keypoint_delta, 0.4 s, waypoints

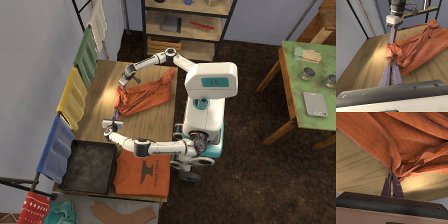R -269 1479 964, -34 94 8, -53 -12 -84, 6. L -285 1430 718, -2 50 87, 100 9 -3, 5. Base. Camera 2304, 5 89 45, 100 -6 0

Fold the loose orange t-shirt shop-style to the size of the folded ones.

R500500499497499496502501504 L500500500504500500495499500 B500500500
